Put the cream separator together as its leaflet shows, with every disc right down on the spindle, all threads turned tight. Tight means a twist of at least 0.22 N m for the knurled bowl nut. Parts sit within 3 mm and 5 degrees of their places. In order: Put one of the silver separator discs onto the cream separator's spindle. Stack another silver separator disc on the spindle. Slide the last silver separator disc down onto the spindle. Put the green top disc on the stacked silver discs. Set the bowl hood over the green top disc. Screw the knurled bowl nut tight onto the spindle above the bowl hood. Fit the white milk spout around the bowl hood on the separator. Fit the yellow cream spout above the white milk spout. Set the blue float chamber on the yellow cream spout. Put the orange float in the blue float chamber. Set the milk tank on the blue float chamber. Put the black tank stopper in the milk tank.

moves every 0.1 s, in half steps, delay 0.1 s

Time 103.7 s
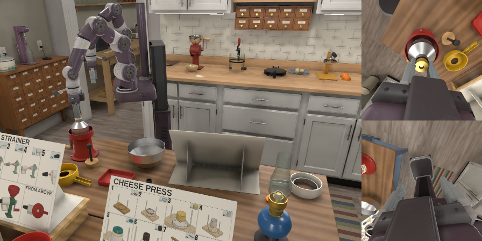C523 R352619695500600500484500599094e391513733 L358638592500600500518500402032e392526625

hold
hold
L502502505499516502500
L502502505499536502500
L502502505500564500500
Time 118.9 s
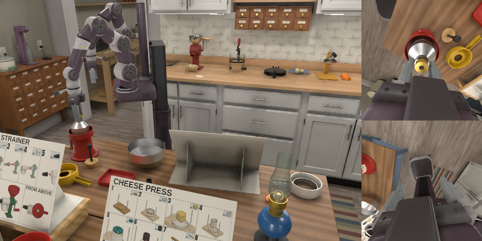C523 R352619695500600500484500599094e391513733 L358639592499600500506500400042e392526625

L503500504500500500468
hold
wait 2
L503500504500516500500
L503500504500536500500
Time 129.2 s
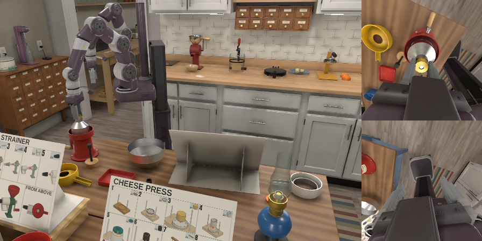C523 R352619695500600500484500599094e391513733 L357640592499600500519500598032e391527624

L507500503500516500500
L507500503500516500500
L507500503500516500500
L507500503500518500500
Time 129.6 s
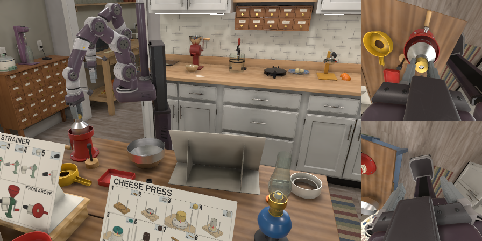C523 R352619695500600500484500599094e391513733 L357640592499600500530500595032e391527624

L507500503500518500500
L507500503500516500500
L507500503500516500500
L507500503500518500500
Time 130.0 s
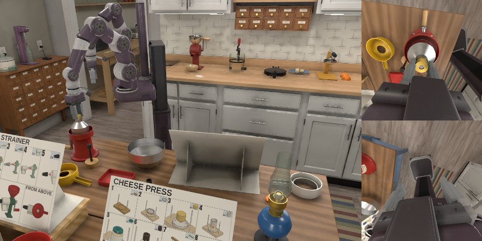C523 R352619695500600500484500599094e391513733 L357640592499600500543500591032e391527624

L507500503500518500500
L507500503500518500500
L503500504500498500500
hold
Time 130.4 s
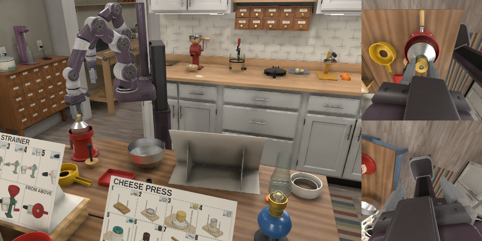C523 R352619695500600500484500599094e391513733 L357640592499600500551501586032e392527624

R503502504
hold
hold
L503500504500502500500
L503500504500504500500
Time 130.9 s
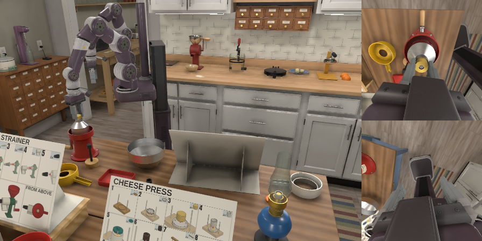C523 R352619695500600500484500599094e391513733 L357640592498600500548501587032e391527624

L503500504500508500500
L503500504500510500500
hold
hold
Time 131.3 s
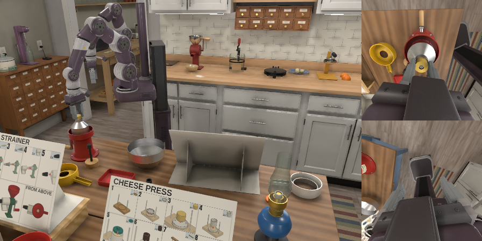C523 R352619695500600500484500599094e391513733 L357640592499600500552501586032e391527624

L503500504500502500515
hold
hold
hold
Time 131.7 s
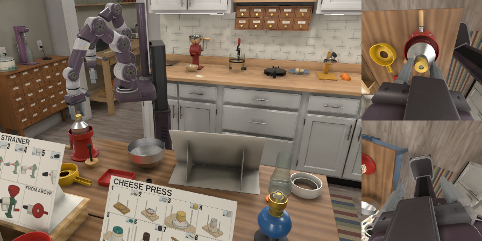C523 R352619695500600500484500599094e391513733 L358640592499600500552500585047e391527624

L503496504
L503480504500498500500
L505464503500494500500
L514452498500492500500
L530452492500488500479
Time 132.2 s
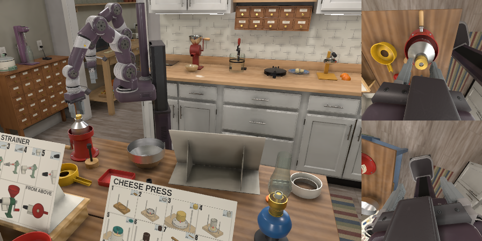C523 R352619695500600500484500599094e391513733 L358636592498600500551500586047e393525626

L560466482500478500500
L586484475500470500500
L595502477498466499500
L592512484499468497500
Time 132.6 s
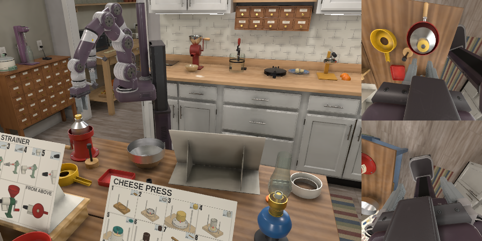C523 R352619695500600500484500599094e391513733 L369629588498600500537501593026e402521629

L572514493501474498500
L547510498499482497500
L524506501499492497500
L510502503
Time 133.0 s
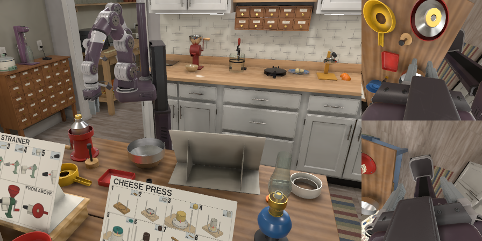C523 R352619695500600500484500599094e391513733 L384631585498600500519500598026e408520629

hold
hold
B499500501
B495504508
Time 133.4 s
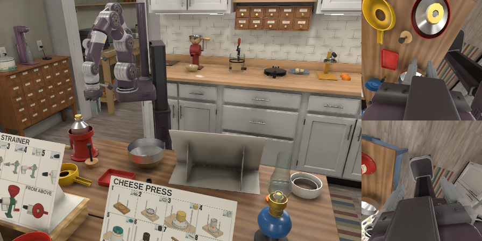C523 R352619695500600500484500599094e391513733 L385631585499600500518500598026e408520629

B488511520
B479519535
L511502497 B469525548
B462530559
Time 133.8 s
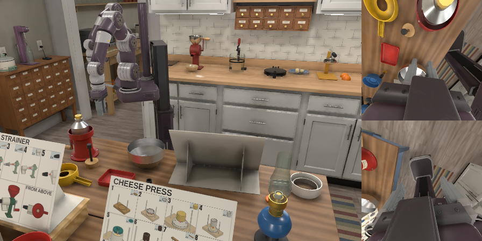C523 R357620688500600500478500598094e395513727 L396631580499600499512501599026e418520625

B457533567
B455535571
B454536573
B455535572
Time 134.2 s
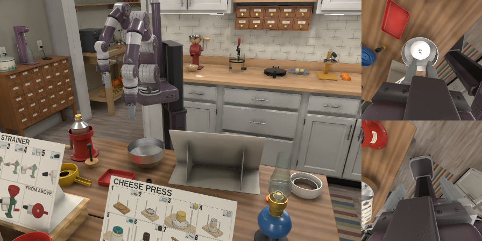C523 R382619665500600500459500591094e410513712 L442631567499600500493500600026e452520615

B458533566
B463530558
B470524547
B479517533
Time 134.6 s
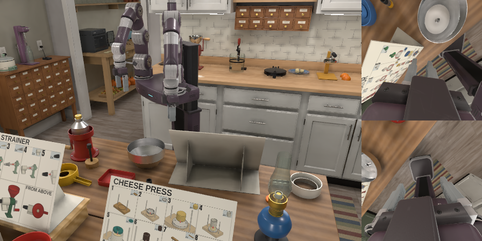C523 R411619647500600500442500582094e429513698 L488631562499600499473500596026e489520612

B488510519
B497505509
B501509512
B502519523
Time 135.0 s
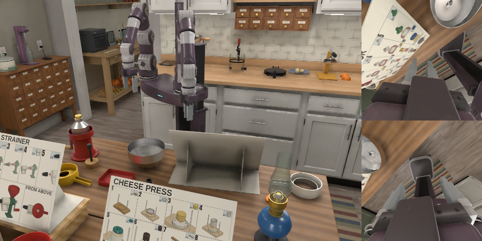C523 R420619642500600500437500577094e435513694 L504631563499600499466500594026e501520613

B502531536
B502542548
B501551558
B501556565
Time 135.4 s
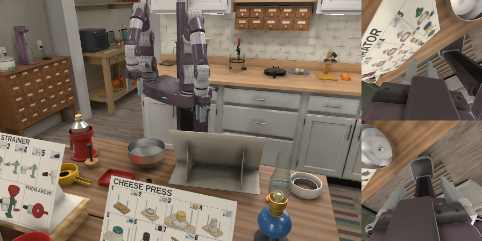C523 R432619626500600500429500570094e442513679 L523631556499600499457500590026e516521604

B502559569
B502560570
B501560569
B501556565
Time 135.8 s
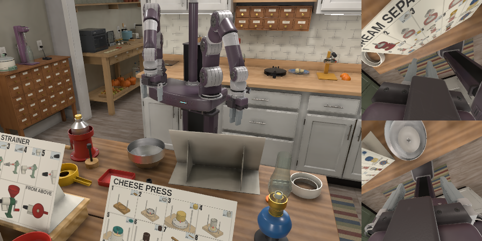C523 R461619598500600500416500555094e459513653 L564631548499600499440500580026e547520595

B501549558
B501541548
B501532537
B500521525
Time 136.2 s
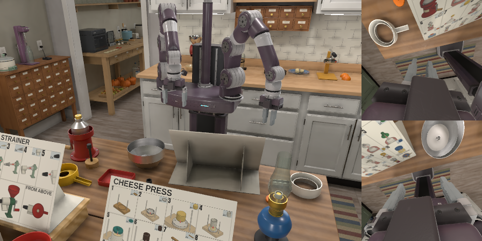C523 R492619578500600500408500538094e482513631 L602631548499600499426500567026e579520591

B499509512
hold
hold
hold
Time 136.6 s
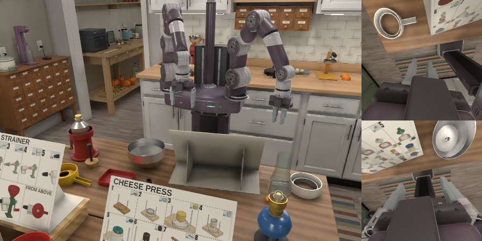C523 R497619576500600500406500535094e484513628 L609631549499600499424500564026e583520590

hold
hold
hold
hold
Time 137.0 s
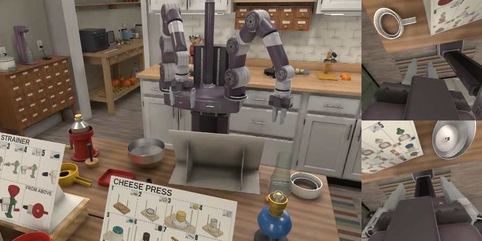C523 R497619575500600500406500535094e484513628 L609631549499600499424500565026e584521590

hold
hold
L508512493500494500500
R500502504 L519526483500486500500
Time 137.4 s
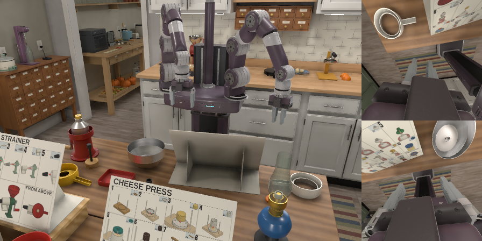C523 R497619576500600500406500535094e484513629 L609631549500600499424501565026e583521590

L534540467500478500500
L545552457500472500500
L550560450500468498500
L552562448500466498500
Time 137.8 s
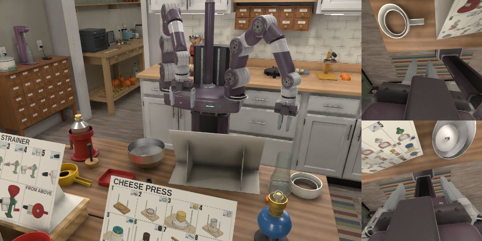C523 R497619576500600500406500535094e484513628 L616639542499600500415500552026e591527580

L554562450498464498500
L556562450498464498500
L556562450498466498500
L556562450500466498500
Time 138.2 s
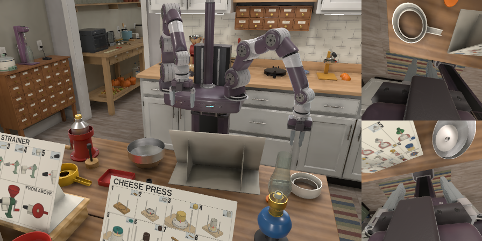C523 R497619576500600500406500535094e484513629 L627653530500600500404500528026e602540567

L558564450500464498500
L559562452498464498500
L557558456498466498500
L551552462498470498500
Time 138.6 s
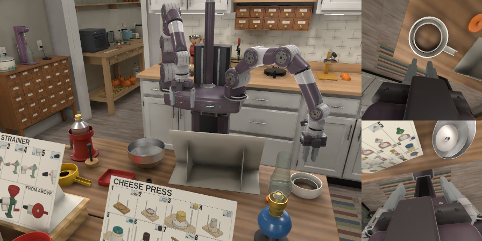C523 R497619576500600500406500535094e484513629 L640666518499600501400499502026e612557557

L538540471498478498500
L525526482498486498500
L512512493498492498500
hold
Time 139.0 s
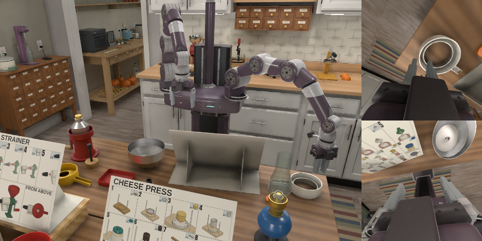C523 R497619576500600500406500535094e484513629 L649675511499600501401499484026e617570553

hold
hold
L502514504
L504528504
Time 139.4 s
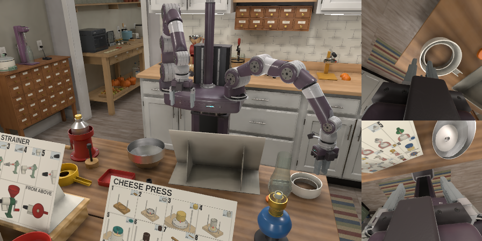C523 R497619576500600500406500535094e484513629 L649675511500600500401500484026e617570553

L502538504
L500542504
L498536506
L498526506
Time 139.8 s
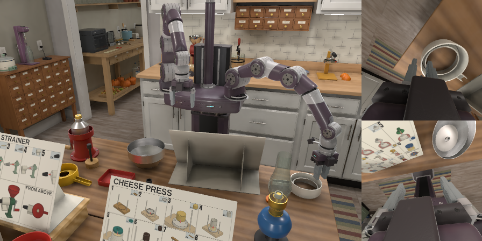C523 R497619576500600500406500535094e484513629 L650683510499600500401499484026e619577552

L498520504
L498514504
L498506502
L498502504500500498500
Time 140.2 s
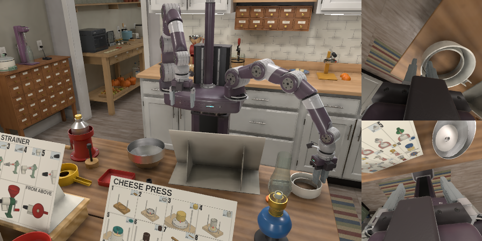C523 R497619576500600500406500535094e484513629 L650688511500600500401500484026e619581552

hold
L496500504498500500474
hold
L498498504500500500500
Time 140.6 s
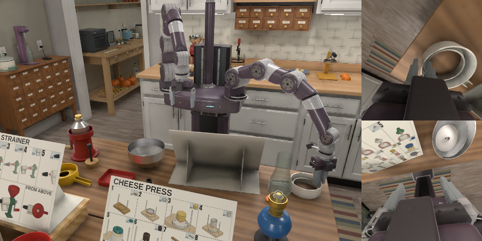C523 R497619576500600500406500535094e484513629 L650688511500600500401500484005e619581552

hold
hold
hold
L498482504
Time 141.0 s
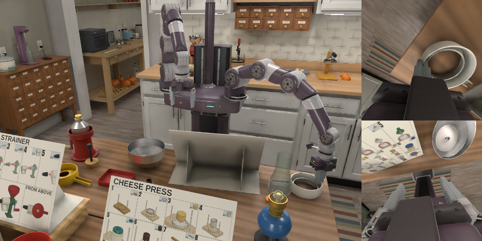C523 R497619576500600500406500535094e484513629 L650688511500600500401500484003e619581552

L498460502
L496434496500504500500
L493414492500510500500
L485402489500516500500
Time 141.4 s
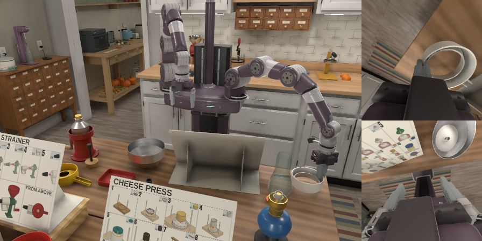C523 R497619576500600500406500535094e484513629 L650678510501600500401501486003e618574552

L477398488500522502500
L467402492502526502500
L460404499502528502500
L448408508500530502500
